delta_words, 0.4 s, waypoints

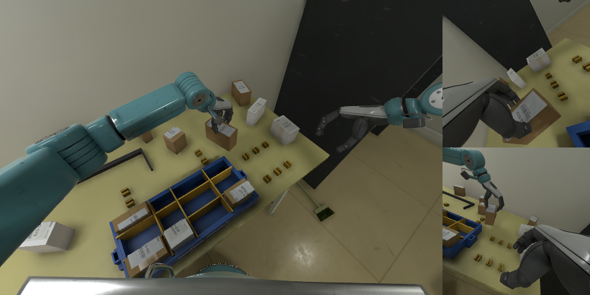R 318 395 339, -33 93 -18, -49 0 87, 56, tips 15 12 124, 21 82 126, 4 82 125. L 1 455 458, -1 100 2, -60 1 -80, 44, tips 16 -15 125, 21 -74 126, 4 -75 125. Base. Head 1 52. Camera 612, 0 79 62, 100 0 0

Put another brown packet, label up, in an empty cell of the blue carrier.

R right 0 tipaway 0 open 1t500499501i500500500m500500500 L left 8 up 10 near 67 cw 25 tipleft 1 close 14t501488499i500507499m500504499 B500500500 E499500
